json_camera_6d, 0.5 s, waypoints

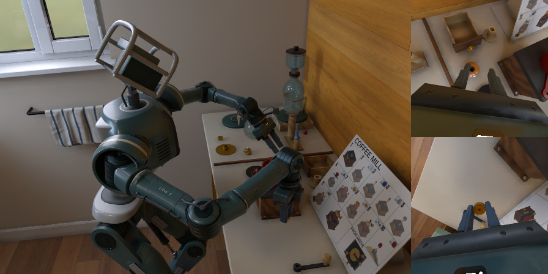R 252 245 1165, 6 87 50, 54 -44 71, 26. L 298 43 1536, 59 81 8, -52 45 -73, 40. Base. Camera 933, -6 -86 -50
{"right": {"position": [0.252, 0.245, 1.165], "rotation": [-0.837, -0.230, 0.497, 0.545, -0.445, 0.711], "gripper": 0.026}, "left": {"position": [0.298, 0.043, 1.536], "rotation": [0.623, -0.388, -0.679, -0.516, 0.448, -0.730], "gripper": 0.040}, "base": [0.000, 0.000, 0.000]}

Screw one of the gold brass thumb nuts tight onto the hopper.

{"right": {"position": [0.307, 0.154, 1.248], "rotation": [-0.997, 0.019, 0.079, 0.059, -0.501, 0.863], "gripper": 0.017}, "left": {"position": [0.298, 0.043, 1.536], "rotation": [0.623, -0.389, -0.679, -0.517, 0.447, -0.730], "gripper": 0.040}, "base": [0.000, 0.000, 0.000]}
